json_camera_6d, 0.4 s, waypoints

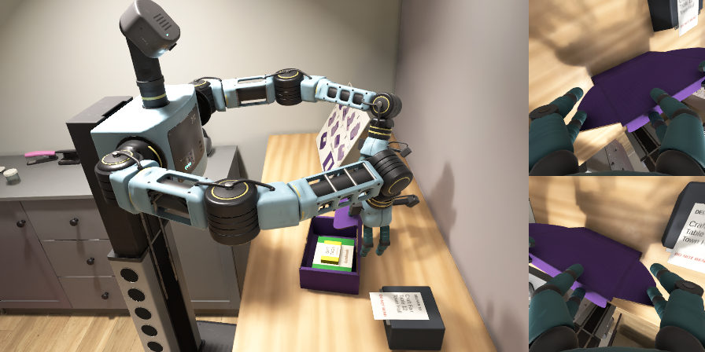R 236 129 913, 0 62 79, 12 78 -61, 88, tips 19 -52 131, 19 52 132, -19 53 131, -19 -54 131. L 286 26 1080, -16 96 23, -54 11 -83, 89, tips 18 53 131, 19 -53 131, -19 -53 131, -19 55 131. Base. Camera 1643, -9 -86 -51
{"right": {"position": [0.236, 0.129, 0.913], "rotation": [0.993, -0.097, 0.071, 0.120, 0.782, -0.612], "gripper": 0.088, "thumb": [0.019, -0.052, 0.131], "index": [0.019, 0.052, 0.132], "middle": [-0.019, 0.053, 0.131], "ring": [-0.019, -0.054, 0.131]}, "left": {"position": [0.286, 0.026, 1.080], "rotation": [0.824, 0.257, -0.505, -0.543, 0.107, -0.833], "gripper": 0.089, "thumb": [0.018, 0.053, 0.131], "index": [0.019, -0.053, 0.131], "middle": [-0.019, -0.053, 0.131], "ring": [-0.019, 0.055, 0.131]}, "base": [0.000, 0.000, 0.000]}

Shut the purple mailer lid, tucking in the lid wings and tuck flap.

{"right": {"position": [0.223, 0.133, 0.923], "rotation": [0.995, 0.081, -0.053, -0.097, 0.822, -0.560], "gripper": 0.020, "thumb": [0.018, -0.021, 0.129], "index": [0.019, 0.009, 0.125], "middle": [-0.019, 0.008, 0.125], "ring": [-0.019, -0.009, 0.125]}, "left": {"position": [0.271, 0.032, 1.085], "rotation": [0.919, 0.239, -0.313, -0.343, 0.096, -0.934], "gripper": 0.015, "thumb": [0.018, 0.021, 0.128], "index": [0.019, -0.007, 0.124], "middle": [-0.019, -0.007, 0.124], "ring": [-0.019, 0.007, 0.124]}, "base": [0.000, 0.000, 0.000]}
